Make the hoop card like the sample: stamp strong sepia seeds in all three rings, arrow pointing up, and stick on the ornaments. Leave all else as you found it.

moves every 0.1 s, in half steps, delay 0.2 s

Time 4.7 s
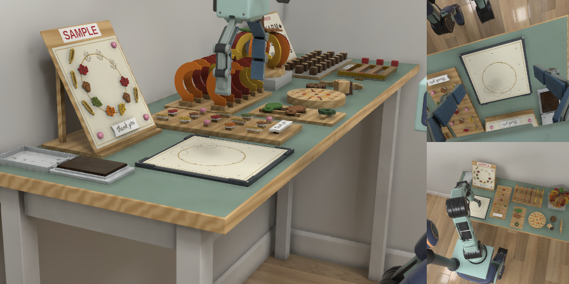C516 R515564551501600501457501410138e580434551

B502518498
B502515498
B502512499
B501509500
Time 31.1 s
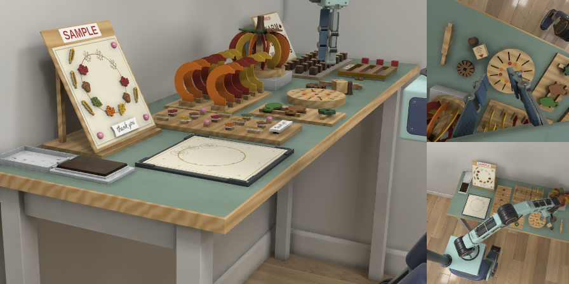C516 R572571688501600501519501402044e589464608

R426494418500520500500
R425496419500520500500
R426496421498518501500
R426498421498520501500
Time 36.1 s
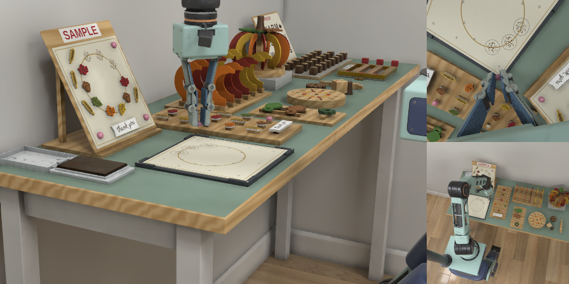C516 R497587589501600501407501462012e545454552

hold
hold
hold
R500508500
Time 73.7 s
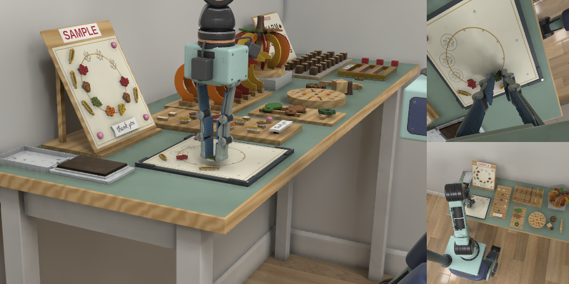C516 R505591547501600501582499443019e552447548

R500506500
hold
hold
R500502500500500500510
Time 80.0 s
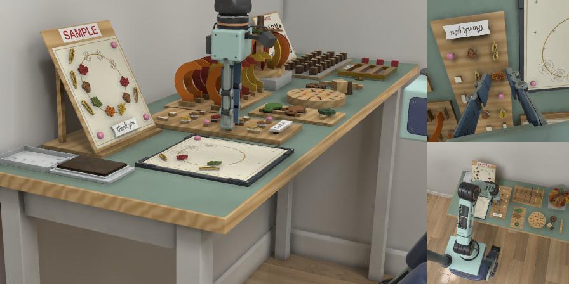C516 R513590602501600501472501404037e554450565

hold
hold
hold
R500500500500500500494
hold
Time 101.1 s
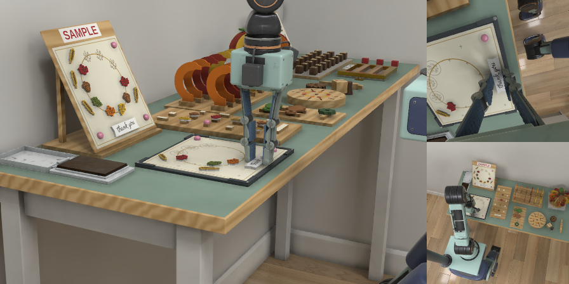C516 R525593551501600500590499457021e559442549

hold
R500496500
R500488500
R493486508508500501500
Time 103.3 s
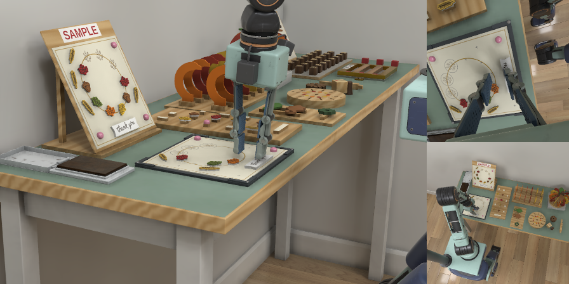C516 R521590555497599513590508458030e560441540

hold
hold
R501486507500510500491
R502474516498518501500
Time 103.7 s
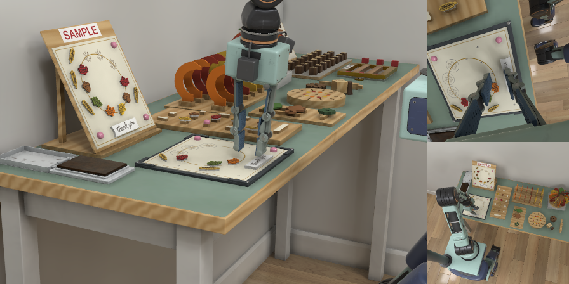C516 R521589555497599513590508458030e561440540

R504474525498526501500
R503480530498532501500
R502486532497536502500
R503488533497536502500
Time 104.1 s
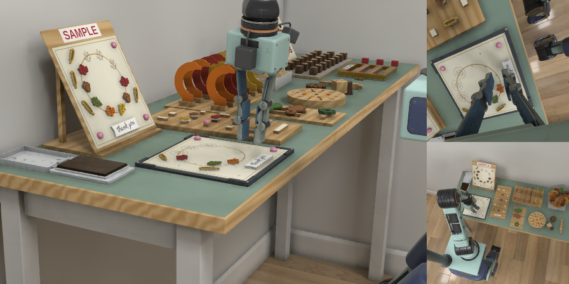C516 R521584558498599512583509445021e564438541

R503492533497534500500
R503494533497534500500
R504496532497534502500
R504496532497536502500
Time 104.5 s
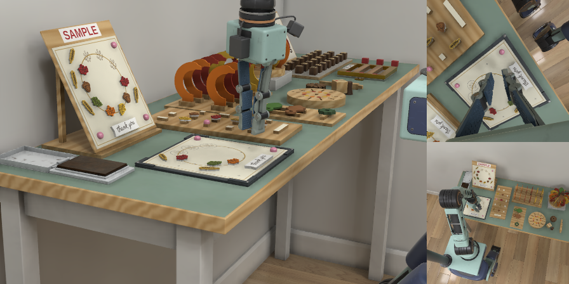C516 R522582565500599510565508425021e566437544

R503496533498536501500
R503498533498536501500
R504498532498534501500
R504498532497534502500
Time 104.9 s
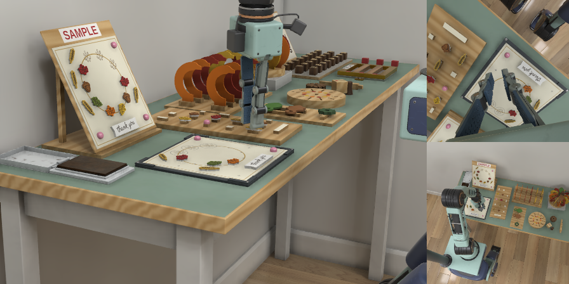C516 R522581573501600508543507410021e566437547

R502500532497534502500e493504508
R502500532498534501500
R502500532498536501500
R504502532497534502500
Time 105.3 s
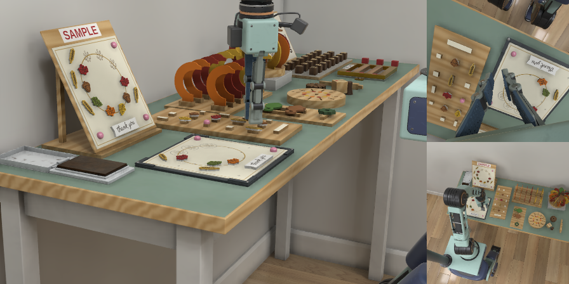C516 R523581579502600506518505402021e565438549

R504504532497534502500
R503504533498534501500
R504504532498534501500
R504506532497534502500
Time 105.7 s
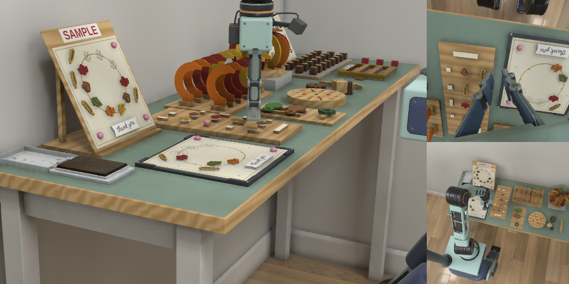C516 R524581586502600503492503400021e564440552

R503508530497532502500
R502512529498530501500
R502514519498524501500
R501514514498516501500
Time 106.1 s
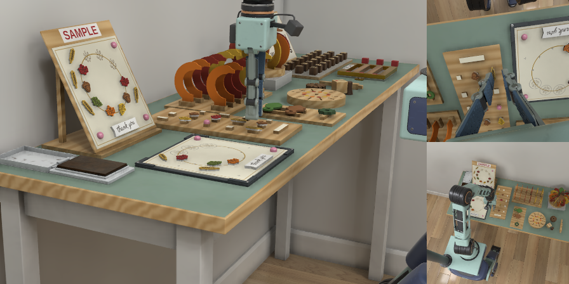C516 R524583593501600501467501405021e562441556

R501510507
hold
hold
hold
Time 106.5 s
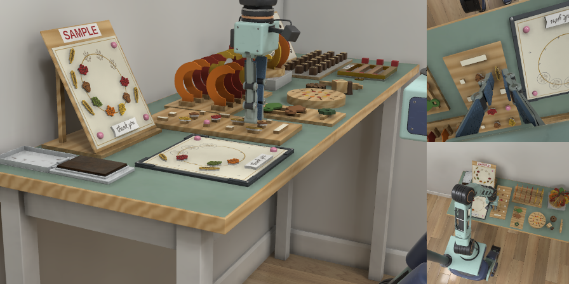C516 R524585596501600500458500409021e560444559

R502510499
R502520499
R500522500
R500516500
R500508500
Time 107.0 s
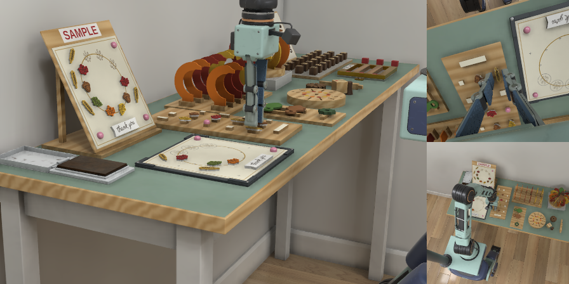C516 R525587595501600500459500409021e559444559

hold
hold
hold
R500500500502502499487
hold
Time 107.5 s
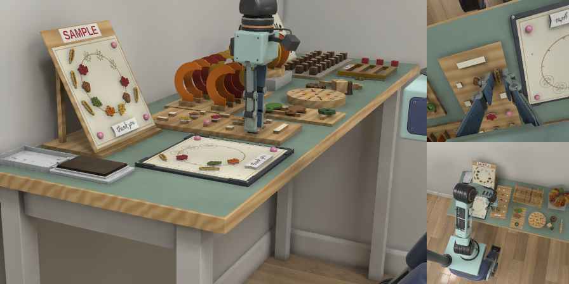C516 R525590595501600500459500409021e557446560

R500500500500500500500
hold
R500500500500500500497
hold
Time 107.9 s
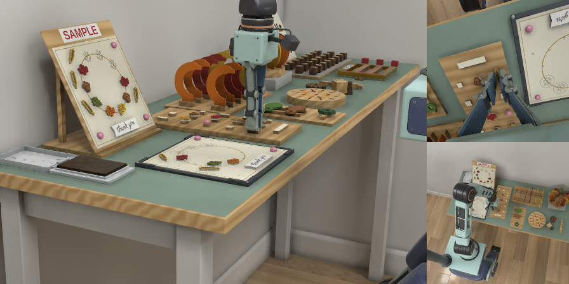C516 R525590596501600500458501409010e557446560

R499490496500504500500
R497472487500508500500
R496468472500516500500
R494478456500528500500
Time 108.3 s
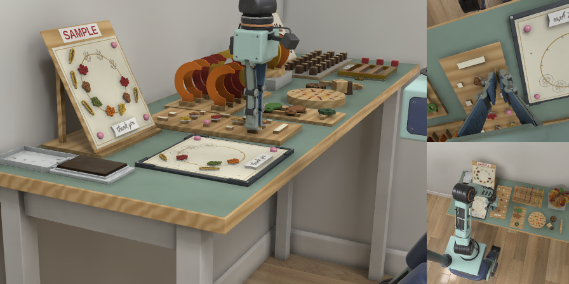C516 R524588595501600501456501410009e558445559

R490492447500536500500
R490502445500538500500
R491506446500536500500
R492510448499534498500
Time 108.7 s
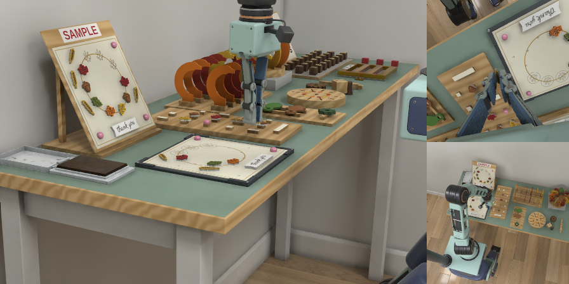C516 R523584585501600501438501422009e560442552

R493516458498530501500
R495524471500522500500
R498520484500512500500
R498510491
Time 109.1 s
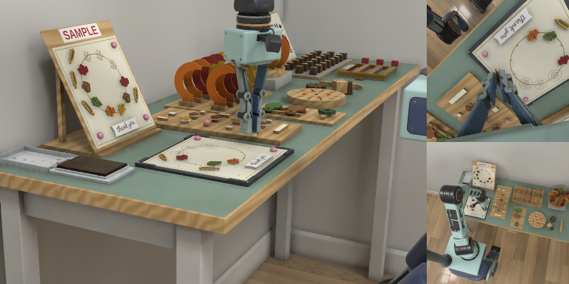C516 R522587575501600501421501439009e558442545

hold
hold
hold
R500508503
R498516504498498501500
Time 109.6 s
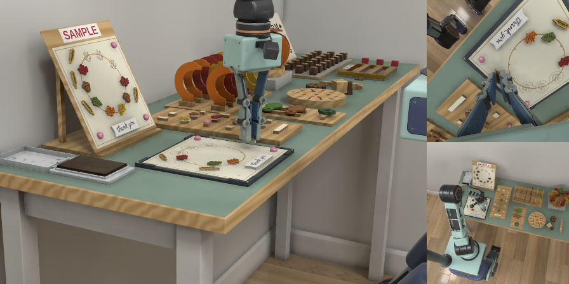C516 R522589574501600501419501441009e556443544

R498518501
R500514500
R500508500
R500506500
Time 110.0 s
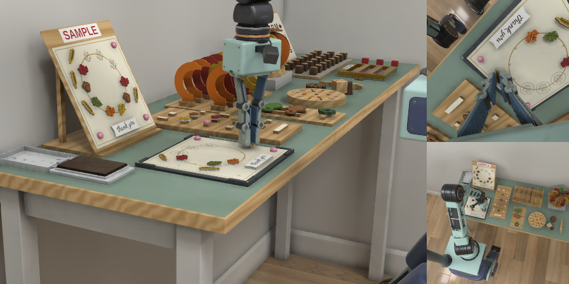C516 R521592574501600500420501440009e554445546

hold
hold
R500502500500500500509
hold
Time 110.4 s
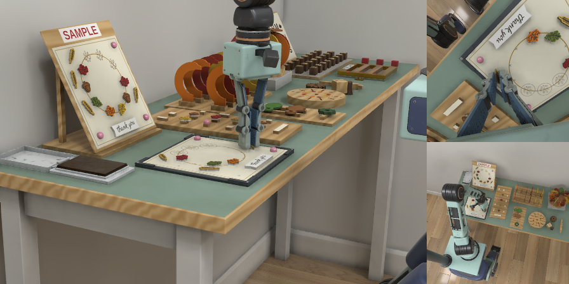C516 R521593574500600500420500440009e553446546

hold
hold
R502496499
R502486499
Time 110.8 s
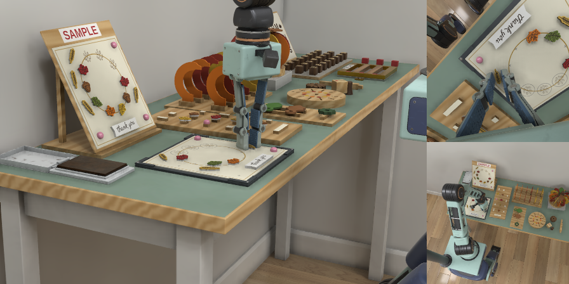C516 R521593574500600500420500440018e553446546

R507484502498500491500
R519490505494500476500
R523498507493500475500
R514502505497500487500
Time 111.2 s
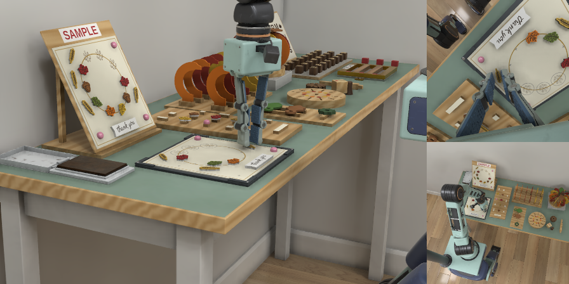C516 R522591574503600500420502440018e554445545

R506504501
R500504500
R500506500
hold
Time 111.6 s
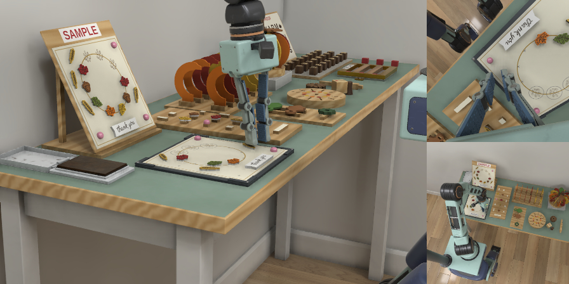C516 R525591575514599497420510440018e550448544

hold
R500498500
hold
R500500500
R500504500
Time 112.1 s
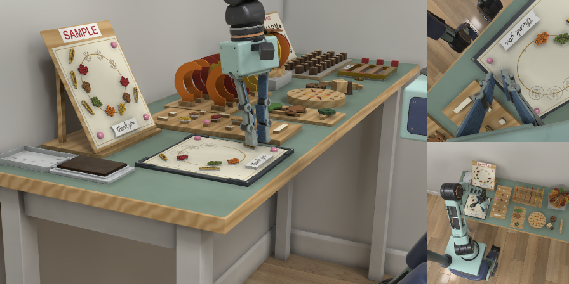C516 R525591575514599497420510440018e550448544

R500506500
R500498500
R500488500e504496489
R500484500
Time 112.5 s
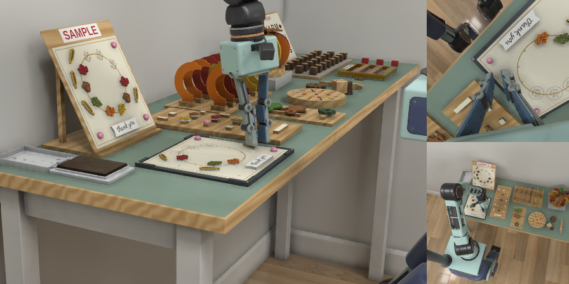C516 R525591575514599497420510440018e550448544

hold
R500498500
hold
hold
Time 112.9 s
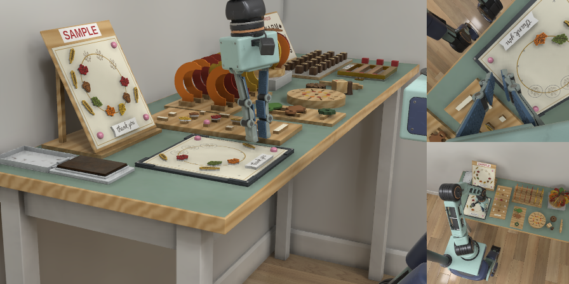C516 R525589575514599497420510440018e551447543

R501484507498492501512
R502470516500484503500
R505470526500476503500
R506478531500468503500
R504484532498466504500
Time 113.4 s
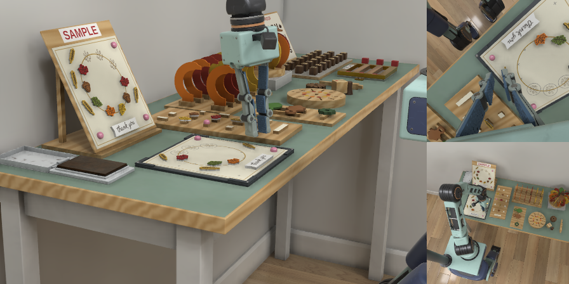C516 R525586577513599498424509436024e554445543

R504488532498466504500
R504492532500466503500
R504494535500466503500
R503496533498466504500
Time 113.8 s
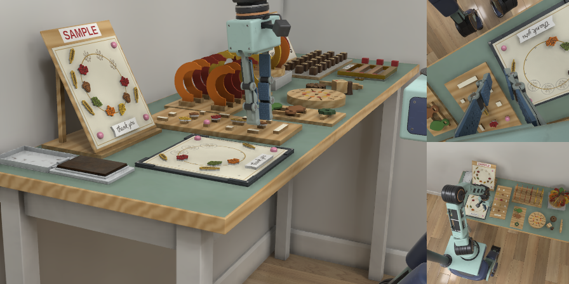C516 R526582584511599499441506419030e558442547

R504496535499466506500
R504498532499468506500
R506500531500466503500
R504502532500466503500
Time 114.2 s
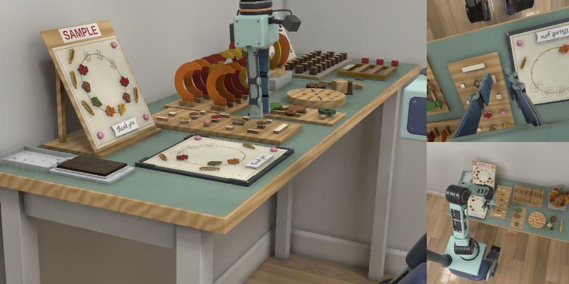C516 R527581591508600501464503407030e561441553

R504502532498466504500
R506504534498466504500
R506506534498468504500
R503510530499470506500
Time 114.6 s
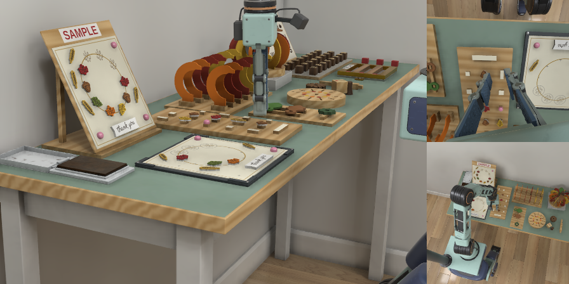C516 R528581598505600501489501401030e563442559

R505512529501470504500
R503514520500478503500
R503516513498486501500
R502512506500494500500
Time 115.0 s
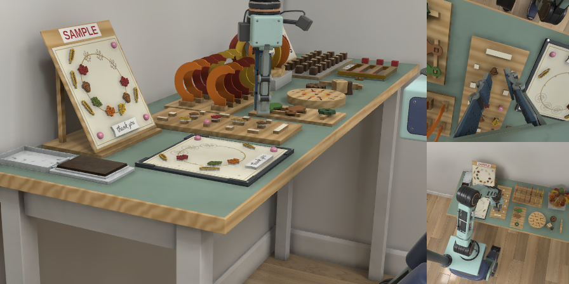C516 R529583605502600501512500401030e565443565

hold
hold
hold
R500510500
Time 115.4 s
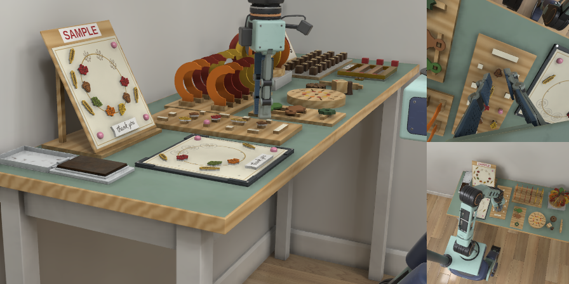C516 R529585606501600500519500402030e564444568

R500518500
R500520500
R500516500
R498510501
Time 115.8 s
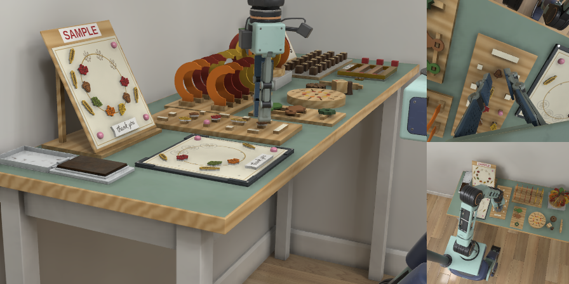C516 R529587606501600500519500402030e563445569

hold
R500500500
hold
R500500500500500500486
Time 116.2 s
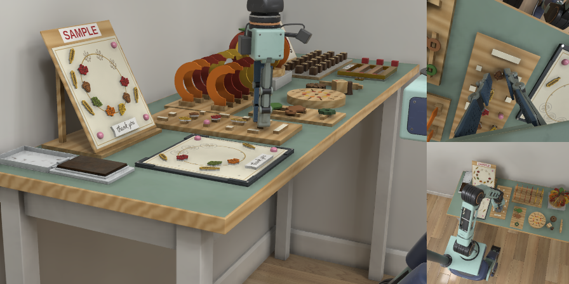C516 R529590606501600500519500402030e562446570

hold
hold
hold
R500500500500500500495
hold
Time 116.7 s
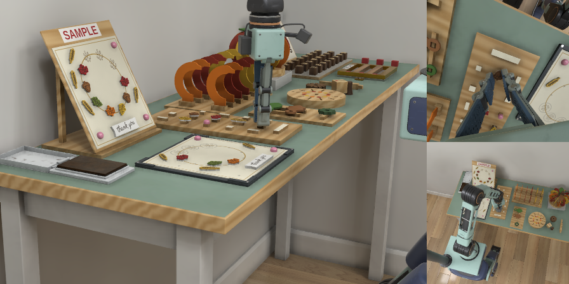C516 R529590606501600500519500402019e562446570

R500496497
R496480485
R490466467
R479472438
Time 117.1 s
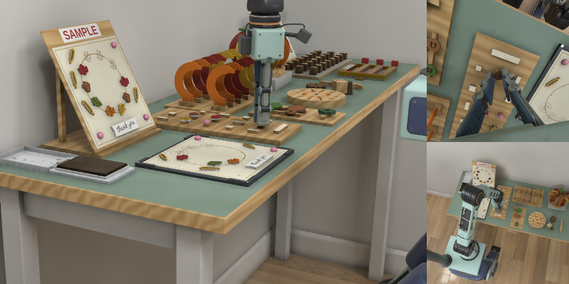C516 R529589606501600500519500402018e562446570

R471488411500500500500
R466498397
R466502397498502501500
R468510400
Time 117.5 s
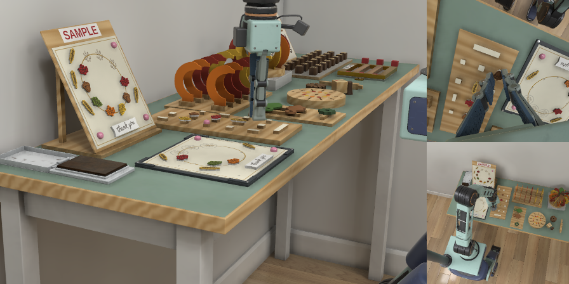C516 R525584593501600501519500402018e564442561

R471516411
R478520436e474510467
R488522461e477512480
R494516482e488508494
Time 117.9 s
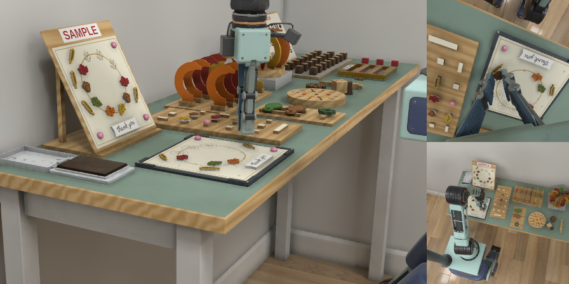C516 R519586572501600501518501402018e560441550

R498506494500502500500e498502501
Re501500502
R501498502
R501500502
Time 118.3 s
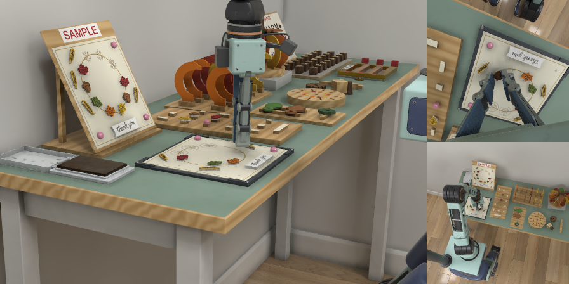C516 R517589567501600500517500401018e557443548

R501508502
R501516502
R500516500
R498514501
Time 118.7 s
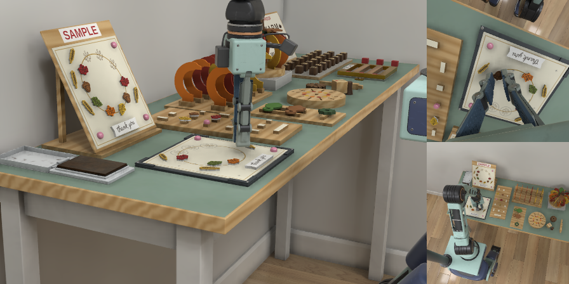C516 R517590567501600500517500401018e557443548

R498510501
R500506500
hold
hold
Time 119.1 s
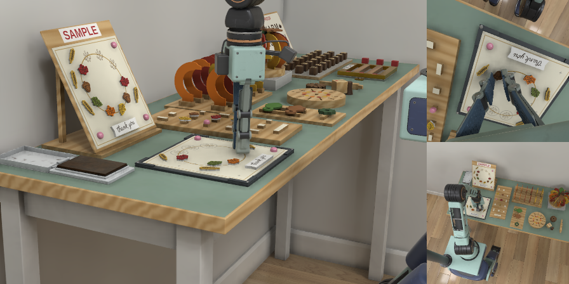C516 R517593567501600500517500401018e555445549

R500502500500500500510
R500502500500500500509
hold
hold
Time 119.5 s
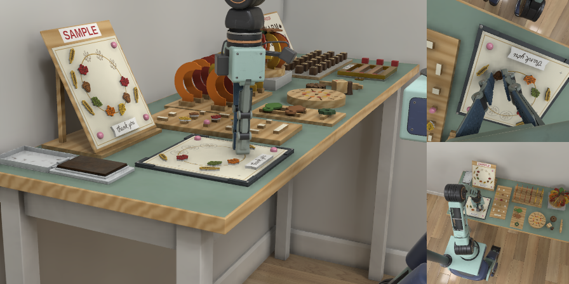C516 R517593567501600500517500401024e555445549

R500496500
R500486500
R505484509506500495500
R508490527516500485500
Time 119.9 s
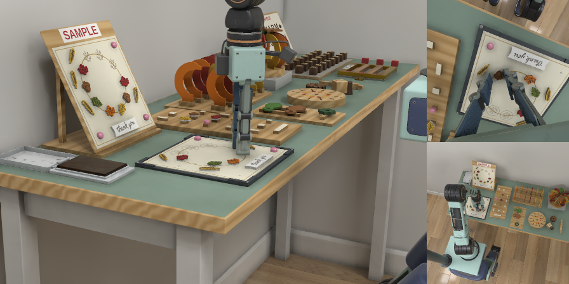C516 R517592567501600500517500401028e555445549

R505496529518500484500
R502502516
R502504506
R501504502
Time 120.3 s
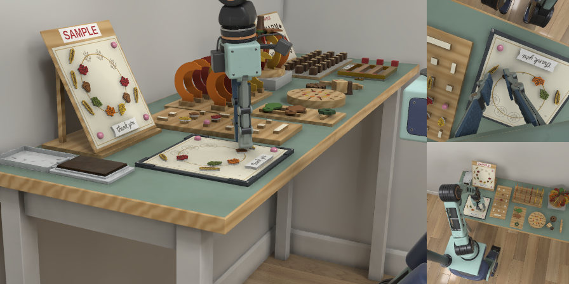C516 R518590572509599510517508402027e553445543

R500504500
R499506498
R499502498
R500498500
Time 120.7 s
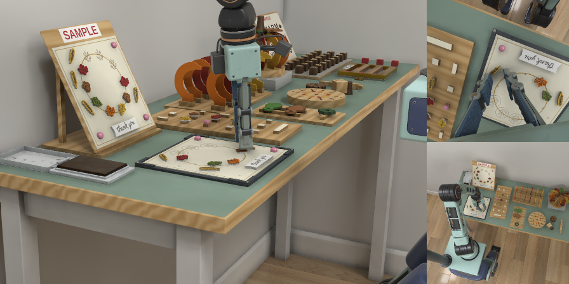C516 R518591572509599510517508402027e552446542

hold
R502500499
R499504498
R500506500
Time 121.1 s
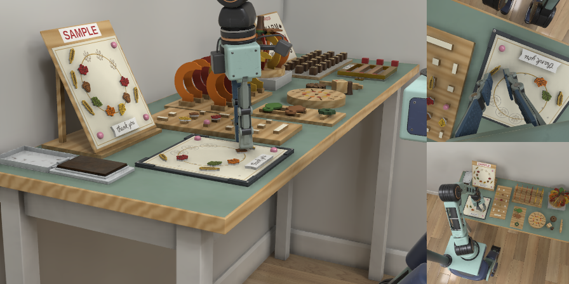C516 R518591572509599510517508402027e552446542

R500498500
R500488500
R500484500
R500490500
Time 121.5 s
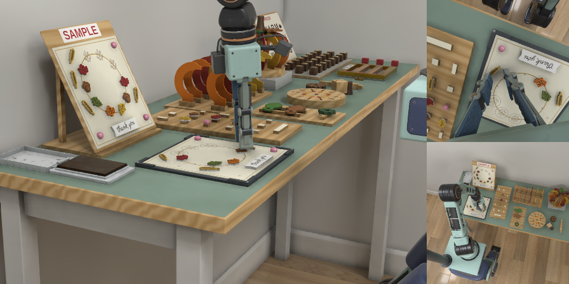C516 R518590572509599510517508402027e552446542

hold
hold
R499482516500506500494
R500464536500514503500
